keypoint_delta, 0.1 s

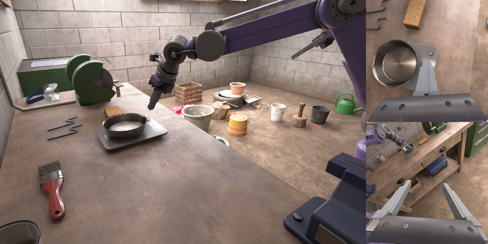R 503 125 978, -85 50 -17, 6 42 91, 80. L -119 273 741, -42 85 31, 68 7 73, 0. Camera 363, -1 42 91, 100 1 0

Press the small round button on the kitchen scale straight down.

R500500500 L497503510507497514502500506
